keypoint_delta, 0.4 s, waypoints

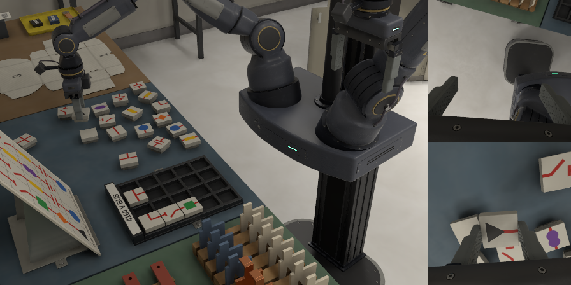R -426 780 1299, 0 100 -1, -12 1 99, 47. L 261 455 862, 0 100 0, -60 0 80, 110. Base. Camera 850, -2 57 82, 100 4 0

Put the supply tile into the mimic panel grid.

R609492412524499521474499481 L501500500499500499499500499 B500500500
